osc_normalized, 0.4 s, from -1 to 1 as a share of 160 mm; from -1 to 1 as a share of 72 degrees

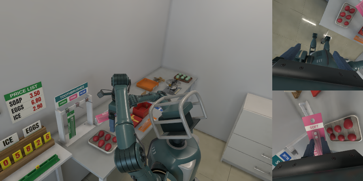R 495 -229 226, 64 -11 -76, -69 35 -63, 23. L 294 117 475, 0 0 -100, 0 -100 0, 110. Base. Camera -9 734 1040, 31 -81 -50, -92 -39 8

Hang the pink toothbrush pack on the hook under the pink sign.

[0.085, 0.098, 0.120, -0.274, -0.120, 0.227, 0.62, 0.000, 0.000, 0.000, 0.000, 0.000, 0.000, -1.00, 0.000, 0.000, 0.000]
